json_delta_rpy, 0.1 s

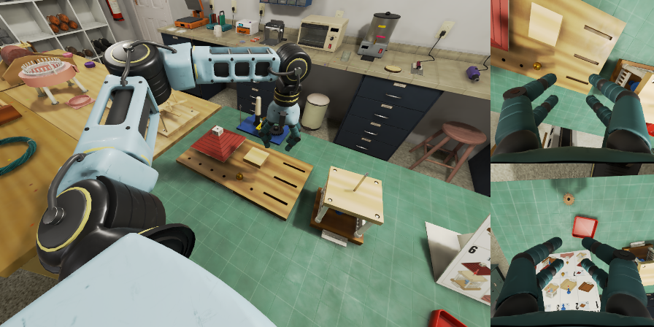R 379 -368 320, 0 0 -100, -17 99 0, 26, tips 19 -22 131, 19 21 131, -19 22 131, -19 -21 131. L 494 278 215, 0 0 -100, 51 -86 0, 44, tips 18 30 131, 19 -30 131, -19 -30 131, -19 30 131. Base. Camera 111 54 591, 49 46 -74, 68 -73 0

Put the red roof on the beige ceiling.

{"right": {"grip": 0.23}, "left": {"position": {"x": -0.3, "y": 22.1, "z": -4.8}, "rotation": {"roll": -0.2, "pitch": 0.2, "yaw": 1.7}}}
